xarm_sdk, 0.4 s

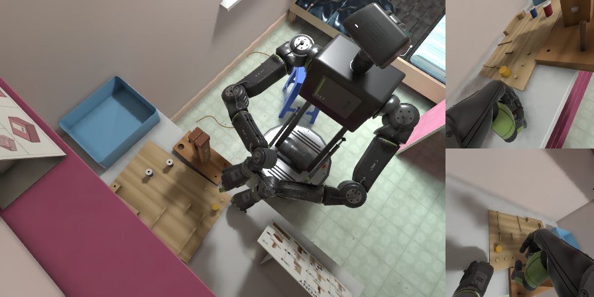R 596 -77 224, 0 0 -100, 88 -48 0, 7, tips 17 31 107, 18 63 108, 7 44 75, -10 41 66, -21 39 60. L 569 -38 -4, 0 0 -100, -87 49 0, 0, tips 18 -36 106, 19 -54 108, 6 -43 67, -10 -40 59, -21 -40 54. Base. Camera 806 50 1261, -27 -23 -93, -67 75 1
right.set_servo_cartesian([595.7, -77.2, 224.3, 179.9, -0.2, 61.6])
right.set_gripper_position(63)
right.move_thumb(17.4, 31.2, 106.6)
right.move_index(17.7, 63.1, 108.0)
right.move_middle(6.7, 43.6, 74.5)
right.move_ring(-10.0, 40.6, 65.7)
right.move_little(-21.0, 38.8, 59.8)
left.set_servo_cartesian([569.5, -38.4, -4.0, 179.9, 0.0, -119.4])
left.set_gripper_position(0)
left.move_thumb(17.8, -36.1, 105.9)
left.move_index(18.9, -54.0, 107.6)
left.move_middle(6.3, -43.4, 67.1)
left.move_ring(-9.8, -40.2, 59.3)
left.move_little(-21.0, -39.9, 53.9)
base.move(0.0, 0.0, 0.0)

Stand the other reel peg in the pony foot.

right.set_servo_cartesian([595.9, -77.1, 224.2, 179.9, -0.1, 61.6])
right.move_thumb(17.4, 31.1, 106.7)
right.move_index(17.4, 62.8, 107.9)
right.move_middle(6.6, 43.8, 74.6)
right.move_ring(-10.1, 41.5, 64.8)
right.move_little(-20.7, 38.7, 59.9)
left.set_servo_cartesian([569.8, -38.0, 13.9, 179.9, 0.0, -119.4])
left.move_thumb(17.9, -39.6, 104.4)
left.move_index(19.6, -50.7, 106.0)
left.move_middle(6.3, -43.9, 64.4)
left.move_ring(-9.8, -41.5, 57.6)
left.move_little(-20.8, -40.6, 52.3)
base.move(0.0, -0.1, 0.0)
